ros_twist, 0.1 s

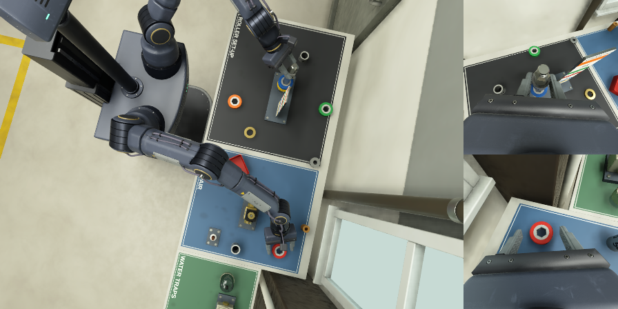R 690 -489 47, 26 -66 -70, -93 -37 0, 78. L 568 150 199, 65 -28 -71, -40 -92 0, 34. Base. Camera 451 -285 1252, -2 9 -100, 97 23 0

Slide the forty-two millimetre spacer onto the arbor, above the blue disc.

right_twist: {linear: {x: 0.003, y: -0.014, z: -0.023}, angular: {x: 0.00, y: 0.00, z: 0.00}}
right_gripper: {position: 0.078}
left_twist: {linear: {x: 0.000, y: 0.001, z: -0.166}, angular: {x: 0.00, y: 0.00, z: 0.00}}
left_gripper: {position: 0.029}
cmd_vel: {linear: {x: 0.000, y: 0.000}, angular: {z: 0.00}}
